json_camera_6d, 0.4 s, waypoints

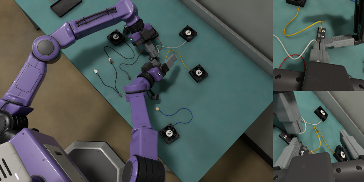R 112 -125 948, 55 -62 56, 65 -10 -76, 93. L 73 -159 981, 54 75 39, -74 64 -20, 1. Camera 921, -1 -32 -95
{"right": {"position": [0.112, -0.125, 0.948], "rotation": [-0.526, -0.777, -0.344, 0.646, -0.102, -0.757], "gripper": 0.093}, "left": {"position": [0.073, -0.159, 0.981], "rotation": [0.399, 0.187, -0.898, -0.743, 0.640, -0.197], "gripper": 0.001}}

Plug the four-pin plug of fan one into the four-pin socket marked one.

{"right": {"position": [0.113, -0.125, 0.955], "rotation": [-0.525, -0.781, -0.339, 0.648, -0.108, -0.754], "gripper": 0.094}, "left": {"position": [0.073, -0.159, 0.983], "rotation": [0.411, 0.191, -0.892, -0.744, 0.636, -0.206], "gripper": 0.016}}
